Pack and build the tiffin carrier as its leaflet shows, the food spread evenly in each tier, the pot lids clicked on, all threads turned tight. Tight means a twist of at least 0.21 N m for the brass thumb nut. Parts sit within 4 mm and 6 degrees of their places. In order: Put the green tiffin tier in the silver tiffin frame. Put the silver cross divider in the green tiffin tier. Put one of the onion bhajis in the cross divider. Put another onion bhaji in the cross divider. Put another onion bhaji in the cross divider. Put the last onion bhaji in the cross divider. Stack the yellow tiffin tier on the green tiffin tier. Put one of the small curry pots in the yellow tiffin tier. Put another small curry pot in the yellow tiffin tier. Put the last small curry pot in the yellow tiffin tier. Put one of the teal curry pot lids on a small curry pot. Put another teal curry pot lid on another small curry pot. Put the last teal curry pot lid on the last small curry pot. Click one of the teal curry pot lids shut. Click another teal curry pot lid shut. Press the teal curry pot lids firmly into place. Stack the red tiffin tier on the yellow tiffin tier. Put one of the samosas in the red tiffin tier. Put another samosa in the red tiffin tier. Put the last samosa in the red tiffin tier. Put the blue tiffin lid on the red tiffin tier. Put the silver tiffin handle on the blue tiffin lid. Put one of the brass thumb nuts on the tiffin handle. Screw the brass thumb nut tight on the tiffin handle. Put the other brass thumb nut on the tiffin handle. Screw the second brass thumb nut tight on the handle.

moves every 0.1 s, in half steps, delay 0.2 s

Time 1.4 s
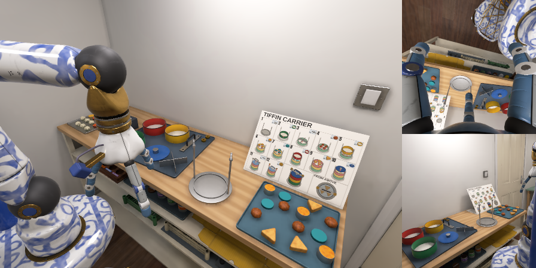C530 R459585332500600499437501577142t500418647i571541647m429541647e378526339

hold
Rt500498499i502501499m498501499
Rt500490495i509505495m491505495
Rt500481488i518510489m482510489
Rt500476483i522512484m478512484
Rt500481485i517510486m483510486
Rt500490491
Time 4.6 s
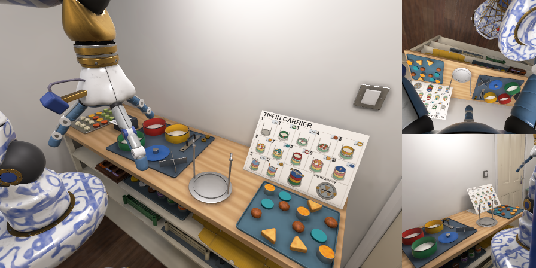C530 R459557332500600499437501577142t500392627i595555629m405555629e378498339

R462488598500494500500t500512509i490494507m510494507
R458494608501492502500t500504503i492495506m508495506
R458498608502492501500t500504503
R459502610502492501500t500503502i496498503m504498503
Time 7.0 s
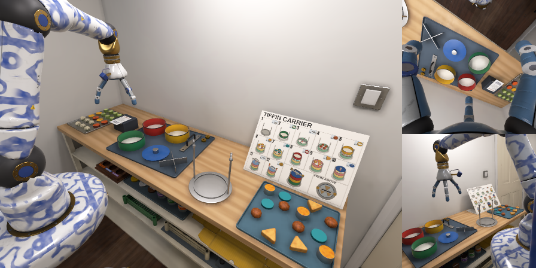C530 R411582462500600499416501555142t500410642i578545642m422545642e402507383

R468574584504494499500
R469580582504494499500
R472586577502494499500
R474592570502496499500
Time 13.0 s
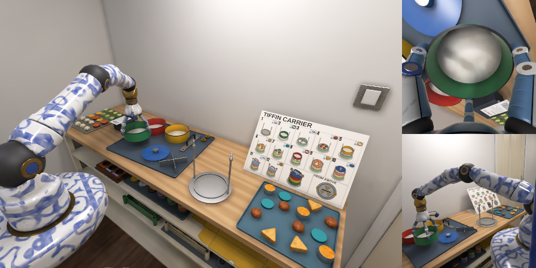C530 R410636499500600500404500528142t500420647i570540646m430540646e407550423

R564424446
R568432441498496501500
R572436438
R575442435498496501500
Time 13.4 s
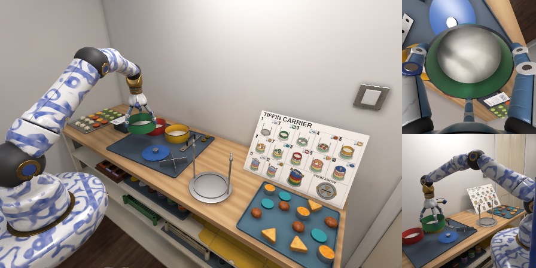C530 R422619489500600501403500526142t500420647i570540646m430540646e414535412

R576448437498496501500
R579454434498496501500i477489506m523486506
R580458431
R580462431500496500500
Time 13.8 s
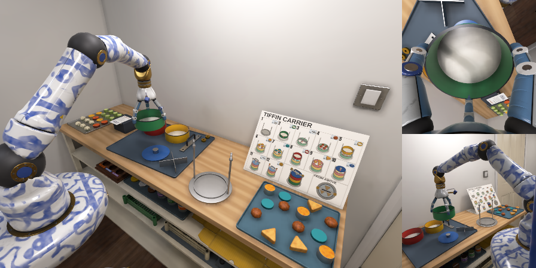C530 R440607474500600500403500523142t500420647i570540646m430540646e421523397

R580466431500496500500
R580470431498496499500
R584474430498496499500
R584478430498496501500
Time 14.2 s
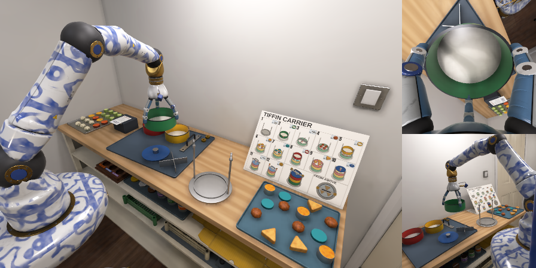C530 R457600459500600501402500520142t500420647i570541647m430540646e425517386

R582480429500496500500
R584482428500496500500
R584486428499496498500
R585490428498496499500
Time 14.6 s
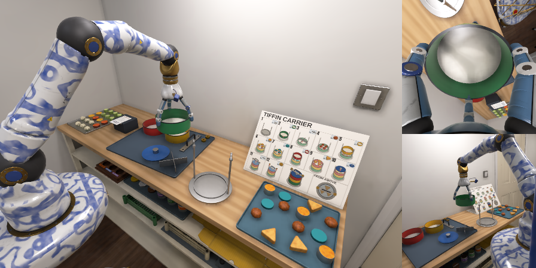C530 R474596444500600501401500517142t500420647i570541647m430540646e430516377

R584492430498496501500
R584496430500496500500
R584500430499496498500
R580504431499496498500
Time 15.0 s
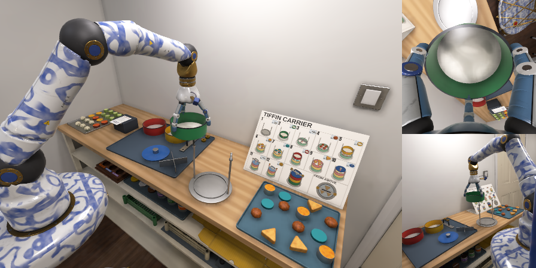C530 R492594429500600500401500513142t500420647i570541647m430540646e436517371

R572510438499496498500
R555518453
R537520469
R516514485
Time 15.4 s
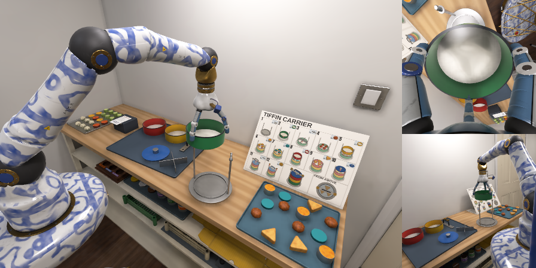C530 R506597415500600500401500511142t500420647i570541647m430540646e442521367

R505504495500500500500
hold
R500496500
Rt499517504i478489505m524487506
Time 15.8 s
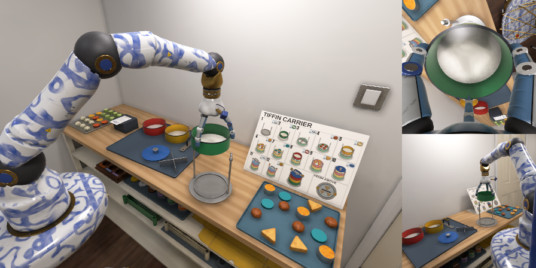C530 R509599414500600500401500511142t500420647i570541647m430540646e443522366

R500502500
R507520502
R512542505
R509568504
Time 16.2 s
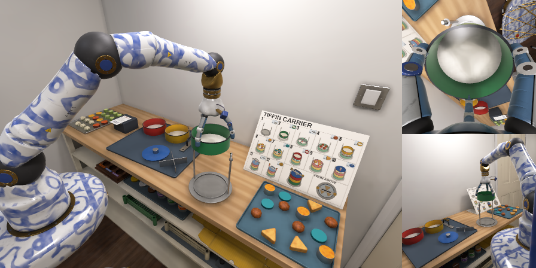C530 R509600414501600500401501511142t500421647i570541646m430541646e444523367

R504588501499500498500
R500596500
R498596501
R498596501
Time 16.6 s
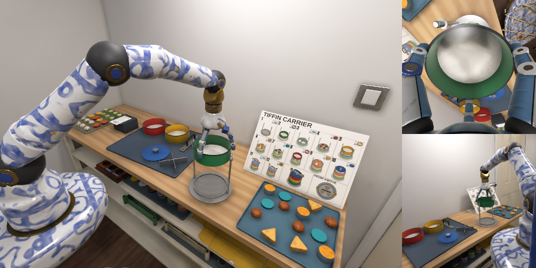C530 R511615414501600500401501511142t500421647i570541646m430541646e447527368

R498598499
R499590498
R499580498
R500564500t499516504
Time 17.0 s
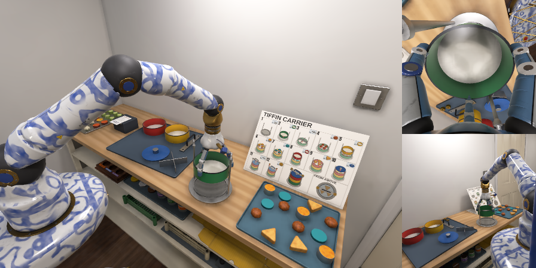C530 R510636414501600499401501511142t500421647i570541646m430541646e453534370

R500544500
R500522500
hold
hold
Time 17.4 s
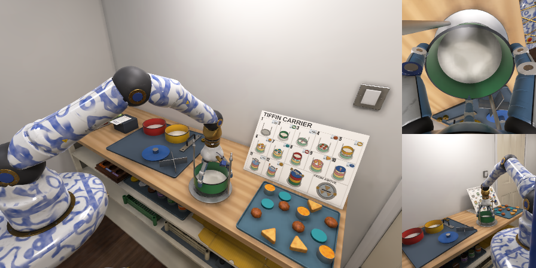C530 R511649414501600500401501511142t500421647i570541646m430541646e457542372

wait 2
R497504497
R496510493
R496510495500498500500
R498508499
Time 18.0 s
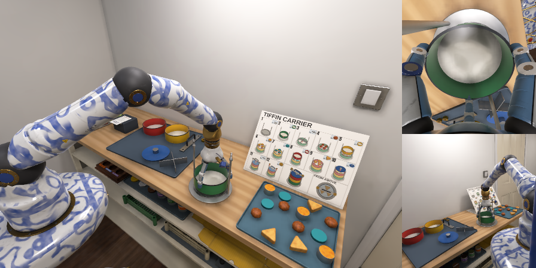C530 R510649414501600500401501511142t500421647i570541646m430541646e457542372

R500508500t499516504i477489506
R500506500t499516504
R500502500t499516504
Rt499516504
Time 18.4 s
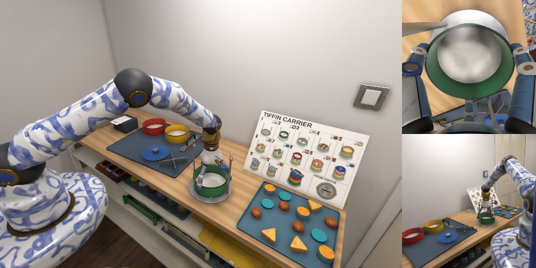C530 R510652414501600500400501510142t500421647i570541646m430541646e457543372

Rt499516504
Rt499516504
R500500500t499512503i483492505m518490505
Rt500504501i494497502m506497502
Rt500499500i501500500m500500501
Rt500499500i501501500m499500500
Rt500498500i501501500m499500500
Rt500498500i501501500m499500500
Rt500496498i503502498m497502498
Rt500496497i503501498
Rt500497498i502500499
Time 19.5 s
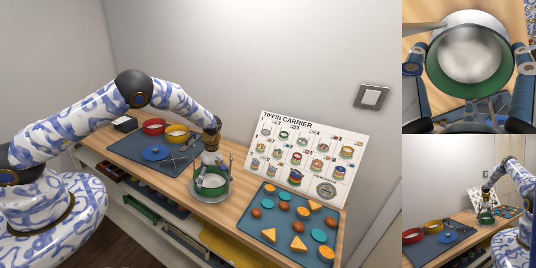C530 R510652414501600500400501510142t500416646i573543645m426543645e457543372

Rm500500499
Rm501499500
hold
R500498500
R499488498
R499476498
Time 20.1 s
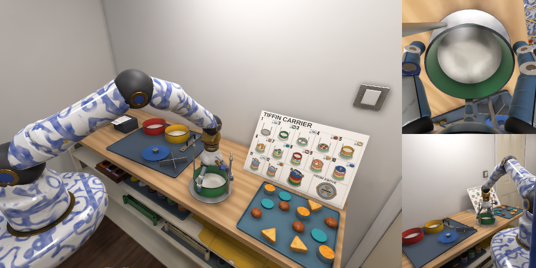C530 R510652414501600500400501510142t500413644i575543644m425543644e457543372

R500460500
R501452502
R500466500
hold
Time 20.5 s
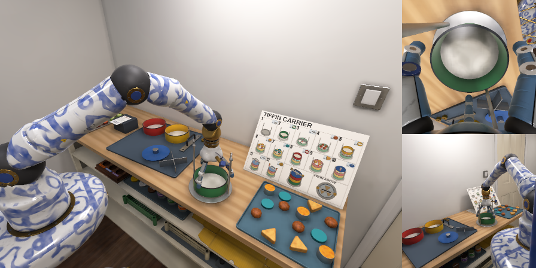C530 R510645414501600500400501510142t500413644i575543644m425543644e455539371

hold
hold
R500472500t500506503i495497503m502499502
R500440500t500512503i491495503m507496503
R498412501t500512502i490494502m508495503
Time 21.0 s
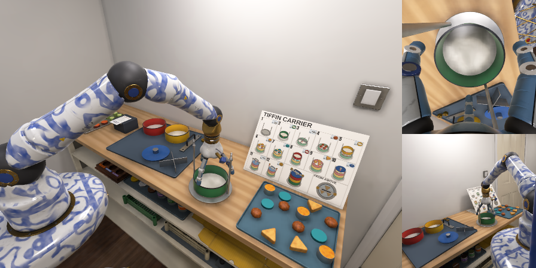C530 R510643413501600500400501510142t500413644i575543644m425543644e454537370

R498398501i491495501m509495502
R500390500i490494500m510495501
R500392500t500504500i490494500m510494500
R500402500t500508500i490494500m510494500
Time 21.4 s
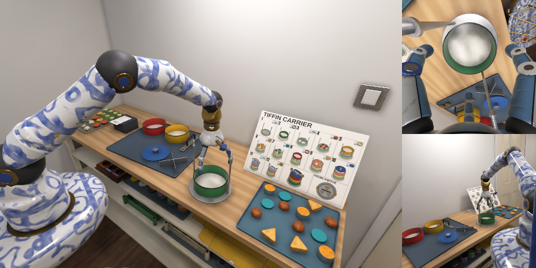C530 R510624414502600500400502510133t500426647i564537647m434538647e449528367

R500418500t500508500i490494500m509495500
R500452500t500508500i490494500m510495500
Rt500507500i490494500m510494500
Rt500507500i490494500m509494500
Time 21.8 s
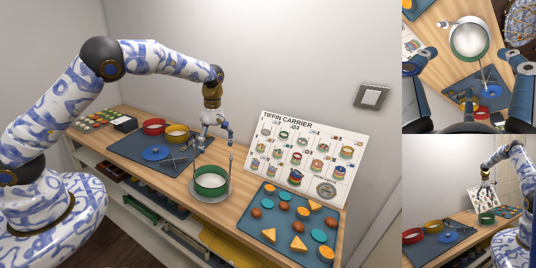C530 R510605413502600500401502510109t500434647i552530647m446531647e445524366

Rt500508500i490494500m510494500
Rt500509500i490494500m510494500
Rt500509500i489494500m510494500 B502498500
Rt500509500i489494500m511494500 B507493500
